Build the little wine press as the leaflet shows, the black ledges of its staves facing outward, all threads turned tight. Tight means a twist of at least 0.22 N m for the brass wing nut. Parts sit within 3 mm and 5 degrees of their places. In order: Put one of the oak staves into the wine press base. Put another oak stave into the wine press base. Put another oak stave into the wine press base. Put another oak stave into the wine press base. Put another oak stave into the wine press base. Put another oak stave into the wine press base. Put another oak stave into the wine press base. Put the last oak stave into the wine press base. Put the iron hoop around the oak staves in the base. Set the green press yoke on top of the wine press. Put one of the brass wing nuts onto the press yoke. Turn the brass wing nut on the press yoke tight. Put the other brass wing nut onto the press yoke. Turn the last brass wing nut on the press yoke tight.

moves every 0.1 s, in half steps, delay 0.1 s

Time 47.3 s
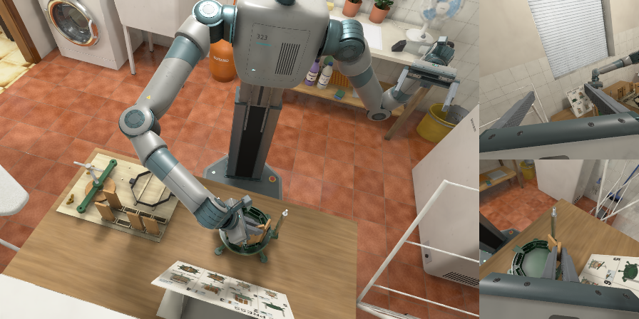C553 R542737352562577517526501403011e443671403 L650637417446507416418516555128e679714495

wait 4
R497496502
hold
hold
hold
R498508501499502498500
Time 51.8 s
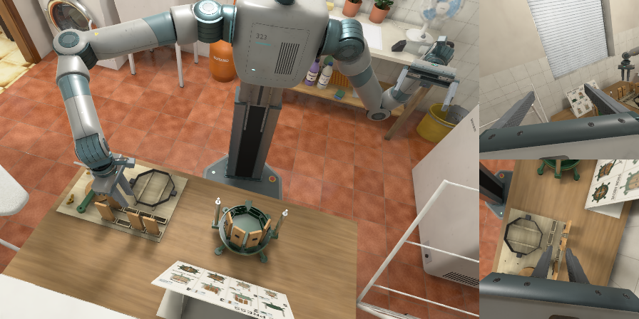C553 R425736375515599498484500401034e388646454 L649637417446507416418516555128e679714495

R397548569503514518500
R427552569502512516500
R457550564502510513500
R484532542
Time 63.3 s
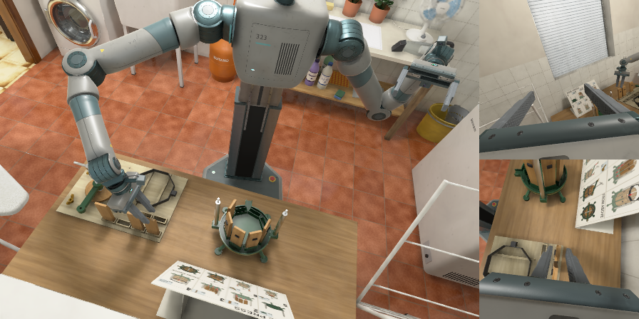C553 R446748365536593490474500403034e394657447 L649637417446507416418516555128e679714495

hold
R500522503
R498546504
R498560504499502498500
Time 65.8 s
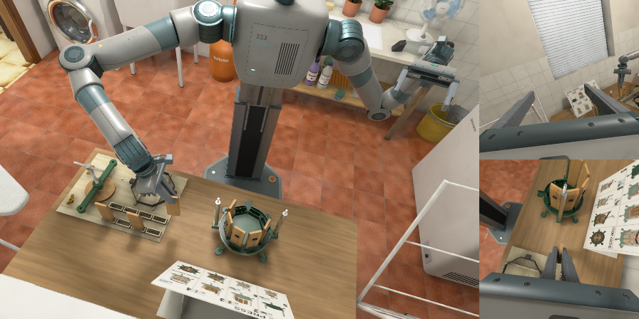C553 R469733377537593496490500400011e393653446 L649637417446507416418516555128e679714495

R613464553499482498500e526494454
R617468551499480498500
R618474550502480499500
R619478544502482499500
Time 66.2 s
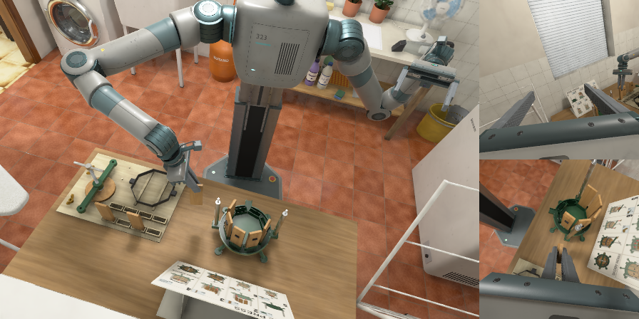C553 R487728385538593499500499400011e397652439 L649637417446507416418516555128e679714495

R621484540502482499500
R624494533500482500500
R625502525500482500500e582518412
R620518508499482498500
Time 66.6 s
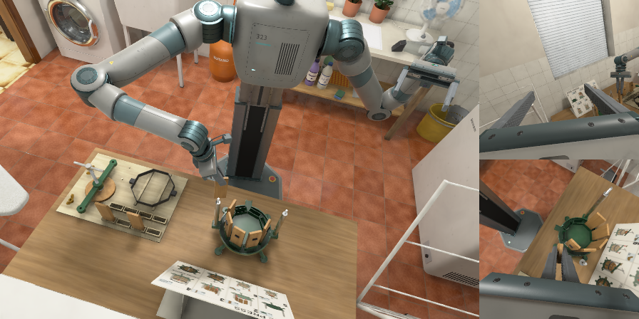C553 R512725392537593505513500401011e407655425 L649637417446507416418516555128e679714495

R607536483499482498500
R580552471499484498500
R546562471499490498500
R519552481499494498500
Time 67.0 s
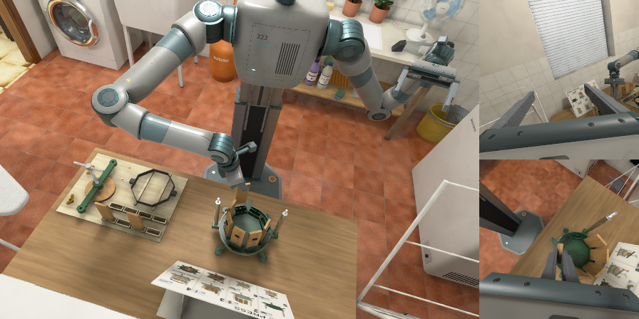C553 R530732389536593509524500403011e424661412 L650637417446507416418516555128e679714495

R502530493
hold
hold
hold
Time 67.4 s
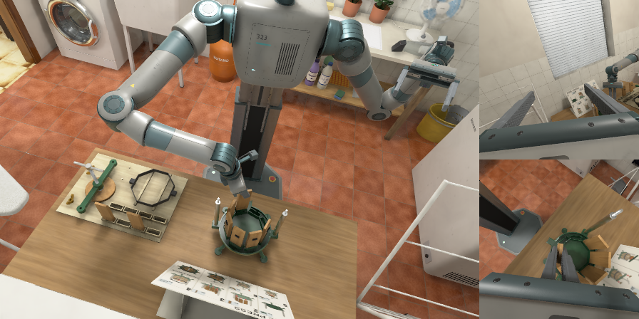C553 R531738388537592509525500403011e427665411 L649637417446507416418516555128e679714495

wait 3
R497498502
hold
R497498502
R497498502
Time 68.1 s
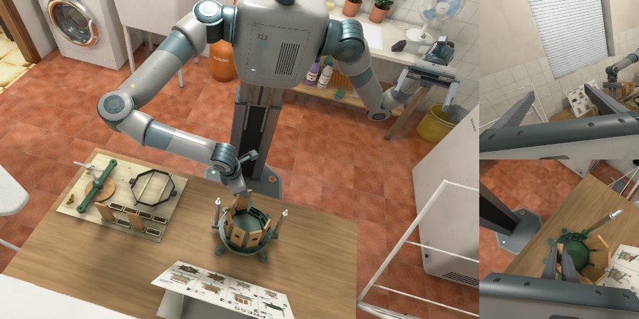C553 R531738387537593509525500403011e427665411 L650637417446507416418516555128e679714495

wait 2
R500510503
R500522503500500503500
R498534504
R498538504
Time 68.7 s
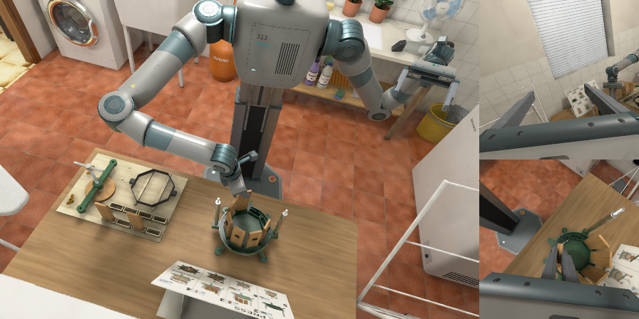C553 R531740388536593509525500403011e427666411 L650637417446507416418516555128e679714495

R498540504
R498536501
R497526502
R498512501500500500515
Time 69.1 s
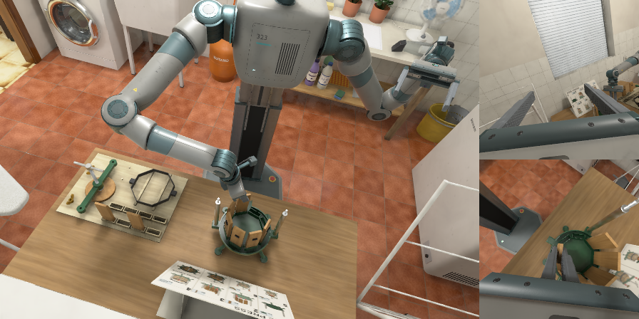C553 R531747388536593510525500403011e428670412 L650637417446507416418516555128e679714495

hold
hold
hold
R498494501
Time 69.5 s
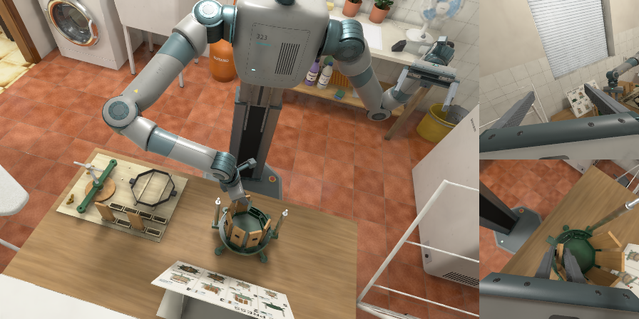C553 R531749388536593510525500403026e429671412 L650637417446507416418516555128e679714495

R497476502
R495454504
R485434503500504500500
R470424502500508500500e468452506
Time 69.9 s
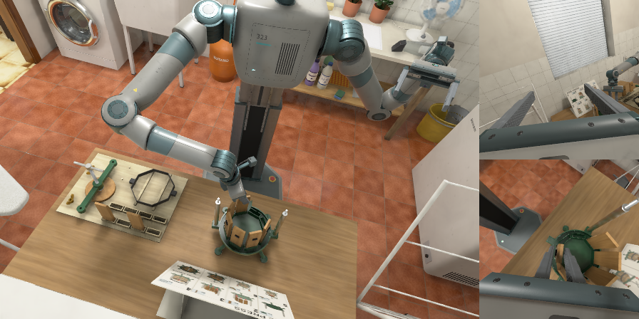C553 R531745388536593510525500403026e428669411 L650637417446507416418516555128e679714495

R437430502500512500500e443448527
R408440503500514500508
R385458502500516500500
R376472504500516500500
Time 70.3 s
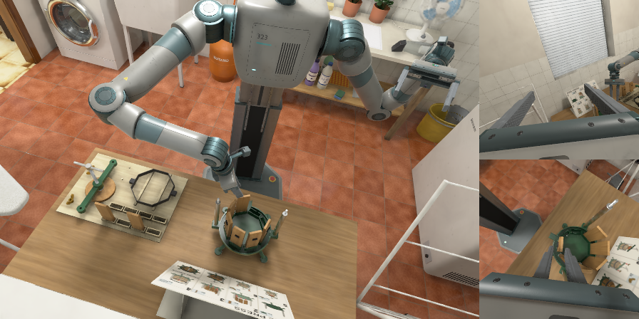C553 R522733388536593507519500402034e419660416 L650637417446507416418516555128e678714495

R375482502500516500500
R374488501500516500500
R376494500500516500500
R374498498500516500500e440474584
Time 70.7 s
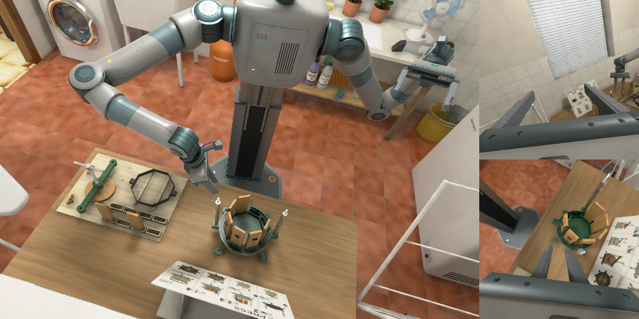C553 R499729388537593503509499400034e403656431 L649637417446507416418516555128e678714495

R375502495500516500500e448474581
R375506492500516500500e456474575
R375510492501516502500e462484573
R375514488501516502500e469488565
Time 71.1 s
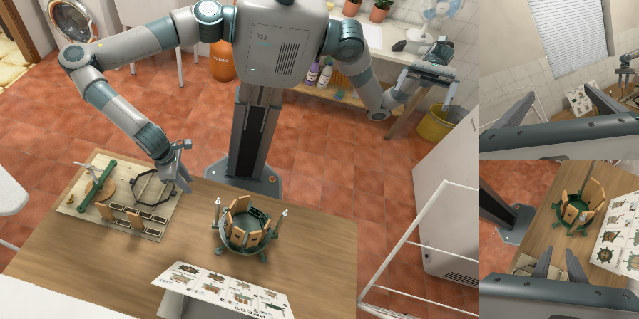C553 R477729387538593499499500400034e393651447 L649637417446507416418516555128e679714495

R377518484500516500500e475494558
R379522480500516500500e482492546
R382528475498516501500
R386536470500516503500
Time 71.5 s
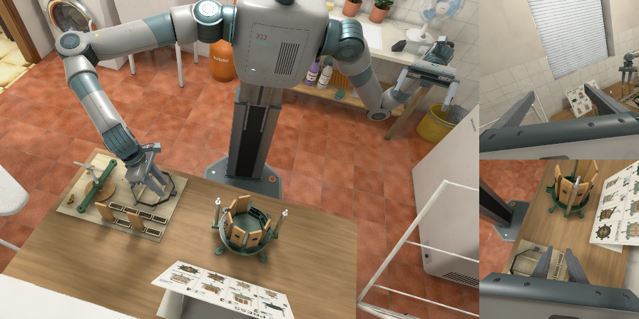C553 R455733384538592496489500401034e388649458 L649637417446507416418516555128e679714495

R396546460500516503500
R409552447500516500500
R439554443500514500500
R467548448498512501500
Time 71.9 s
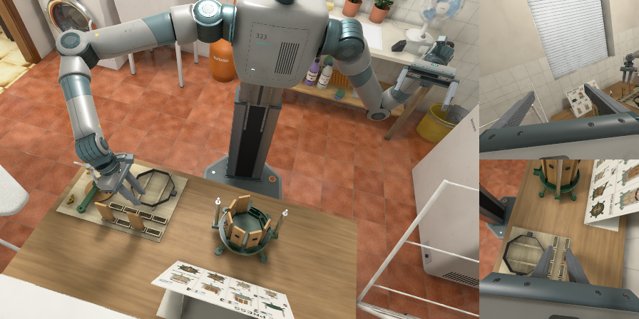C553 R435740377537593493479500402034e388651459 L649637417446507416418516555128e678714495

R488532467
hold
hold
R502498503
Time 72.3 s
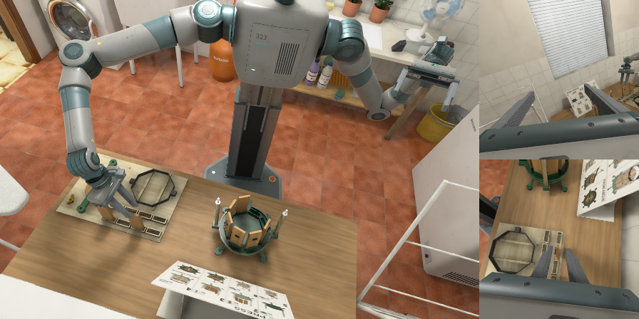C553 R431747369536593491474500403034e390655454 L649637417446507416418516555128e678714495

hold
hold
hold
R503498500
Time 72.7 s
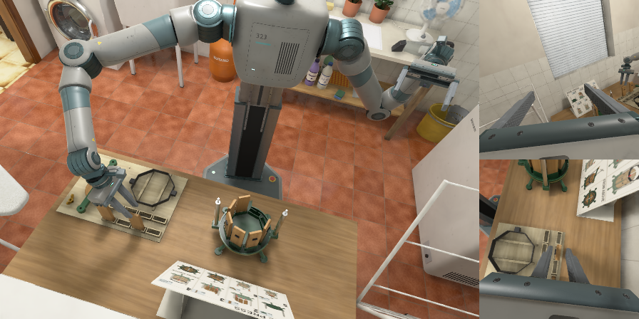C553 R431747369536593490474500403034e390655454 L649637417446507416418516555128e678714495

R506498501
hold
hold
hold
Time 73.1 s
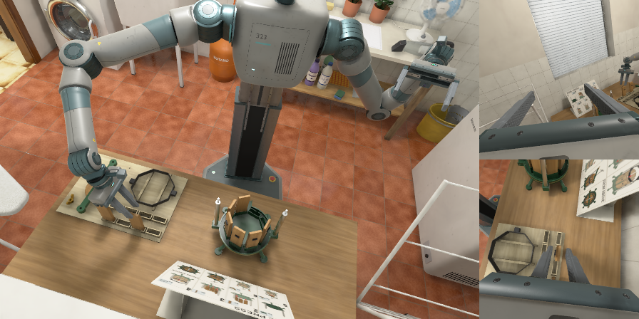C553 R431747369536593490474500403034e390655454 L649637417446507416418516555128e678714495

R498524501
R498548501
R498562504
R498556501500502500500
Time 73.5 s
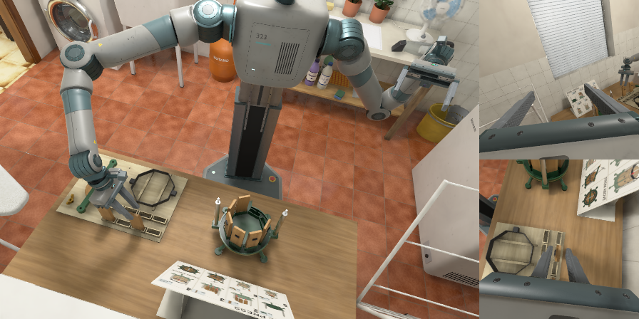C553 R431751369536593490474500403034e391657453 L649637417446507416418516555128e678714495

R500536503
R500516503
R500502503500500500500
hold
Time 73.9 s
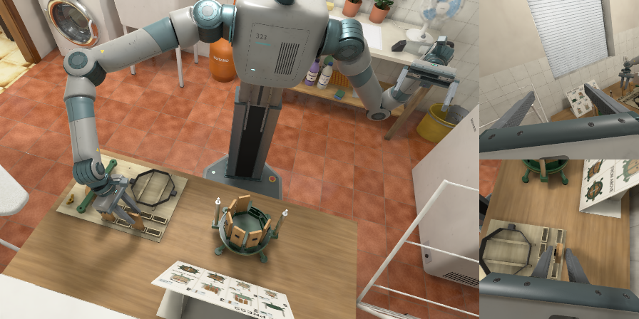C553 R431759369536593490474500404034e392660452 L649637417446507416418516555128e678714495

R501498502
R501498502500500500466
hold
hold
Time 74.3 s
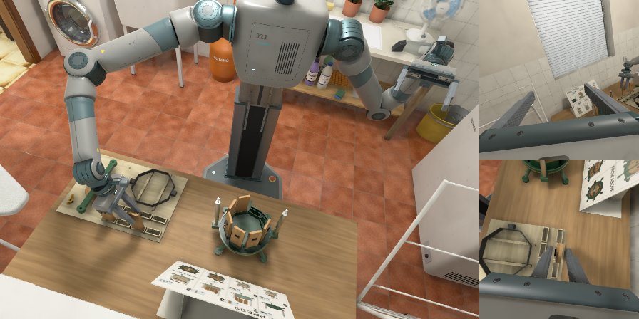C553 R431759369536593490474500403030e392660452 L649637417446507416418516555128e678714495

hold
R501494502
R501476502
R501452502
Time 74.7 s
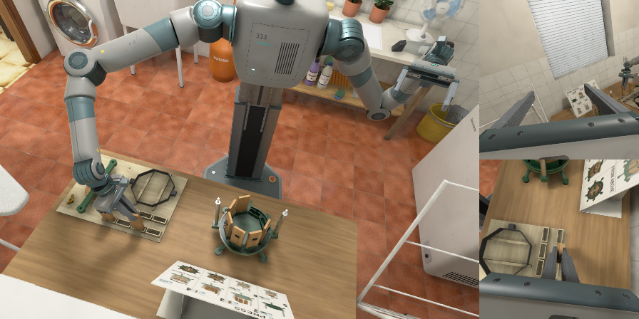C553 R431759369536593491474500403011e392660452 L649637417446507416418516555128e678714495

R508422501500506500500e485460511
R518402501500514500500
R538390502500520500500
R554388503500522500500
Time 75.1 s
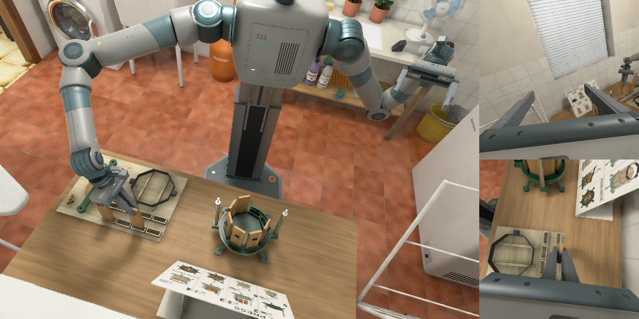C553 R433745369535593488469500405011e390654454 L649637417446507416418516555128e679714495

R571390502500522500500
R582396504502522499500
R591404505500524497500
R595410505500524497500
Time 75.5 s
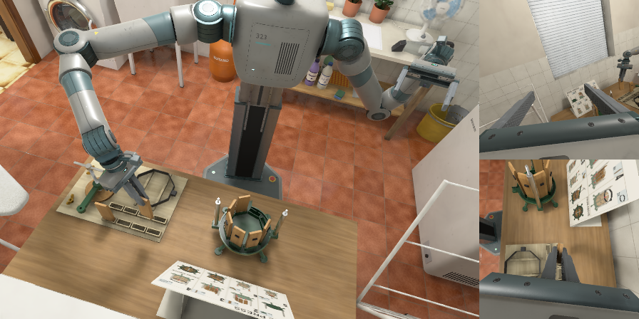C553 R446726369533593484456500410011e388648456 L649637417446507416418516555128e679714495

R600414504499524498500
R602418504500524500500e515474457
R606424506500524500500
R608428505500524500500
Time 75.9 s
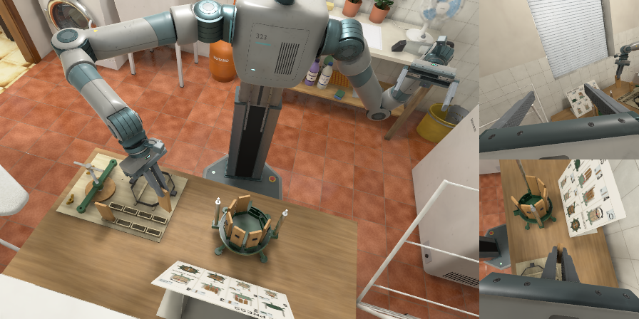C553 R463711370530593478442500418011e389644452 L649637417446507416418516555128e679714495

R612432504502524499500
R614436506500524497500
R616440506499524498500
R616444506499524498500e561472408
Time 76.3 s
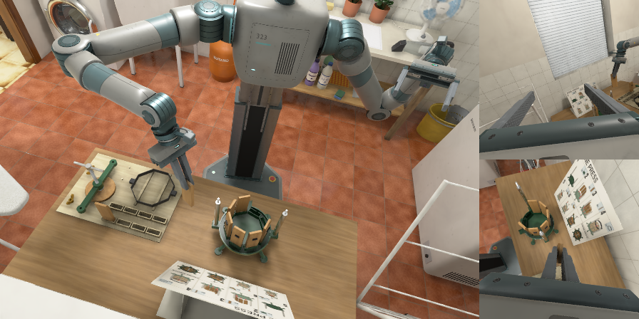C553 R481701370527593475432500427011e396640439 L649637417446507416418516555128e679714495

R619448507500522500500e575470400 Le500500500
R621452506502522499500e586470397
R624458506500524500500e596472397
R624468506499524498500
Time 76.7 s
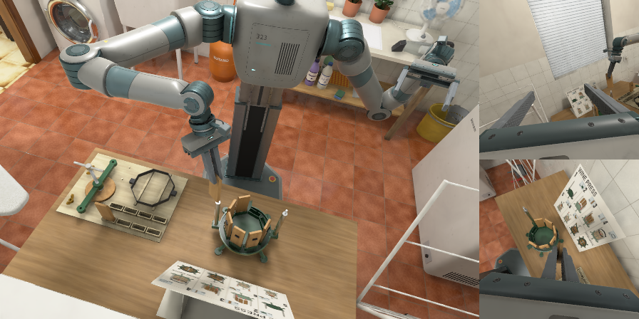C553 R505690371523593471421500438011e408635422 L649637417446507416418516555128e679714495

R625476508499524498500
R625486508499524498500
R625500508499524498500
R623516509499524498500e640500427
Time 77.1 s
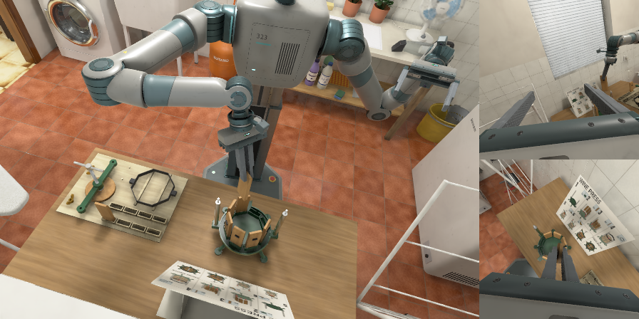C553 R528687371518593467413500451011e428632404 L649637417446507416418516555128e679714495

R613542509499524498500
R599566507500524500500
R574592506499524498500
R548610504499522498500
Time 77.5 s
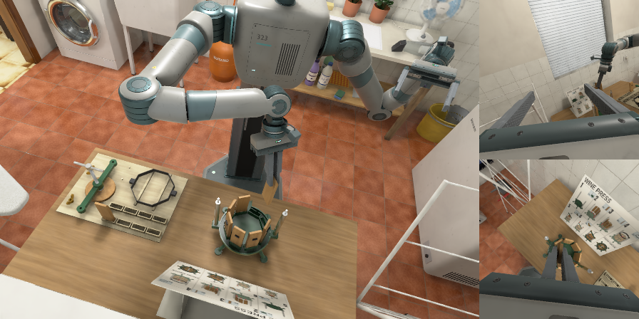C553 R548696372513593465406500465011e452634392 L650637417446507416418516555128e679714495

R522622503499516498500
R507626502499510498500e521584505
R498628504e508580511
R498624504500502500500e505578514
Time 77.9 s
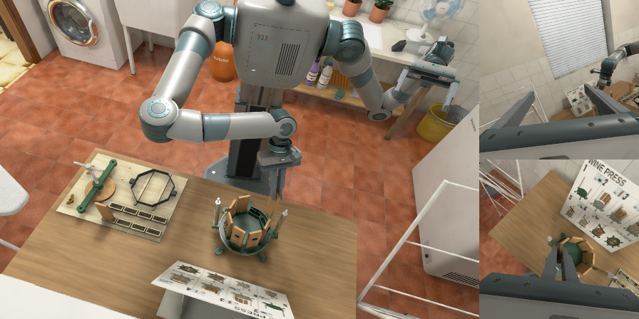C553 R553715372510593464403500474011e461649391 L650637417446507416418516555128e679714495

R498610504e503572515
R498588504e505558514
R498552504e502534509
R498522504
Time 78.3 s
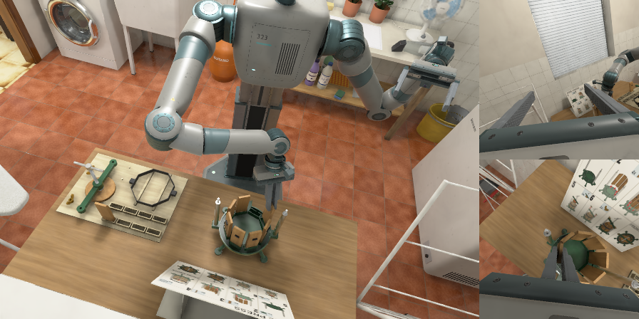C553 R553737372509593464403500475011e462662393 L650637417446507416418516555128e679714495

hold
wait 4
R497496502
R495496504
hold
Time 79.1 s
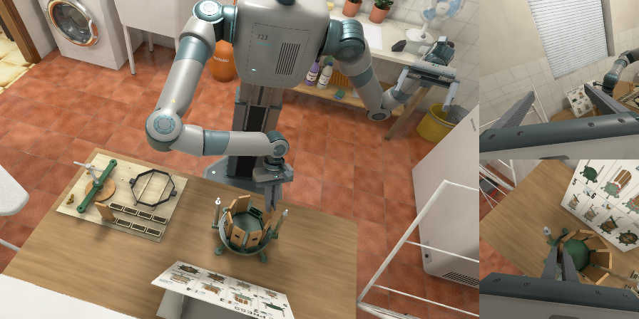C553 R553738373509593464403500475011e462664394 L650637417446507416418516555128e679714495

R497498502
hold
hold
R500508503
R500520503
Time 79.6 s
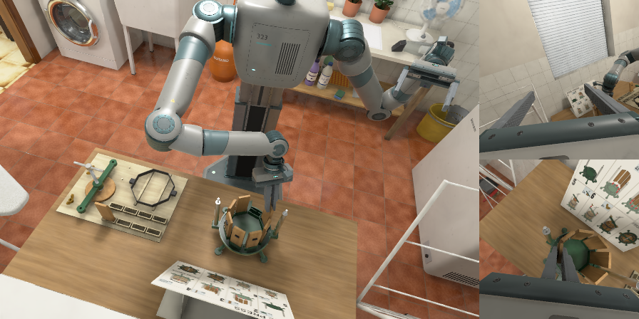C553 R552738373509593464403500475011e462664394 L650637417446507416418516555128e679714495

R500532503
R500538503
R498538504
R497534502
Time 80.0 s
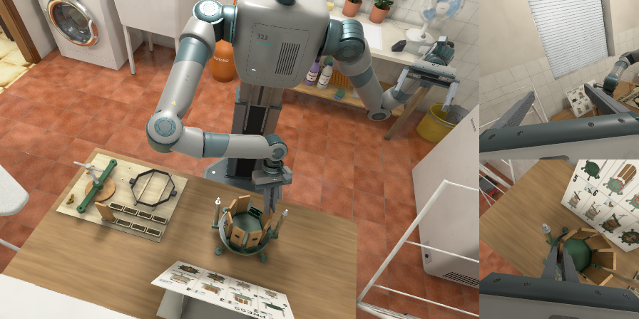C553 R553743373509593464403500475011e462667395 L650637417446507416418516555128e679714495

R497522502
R497510502500500500515
hold
hold
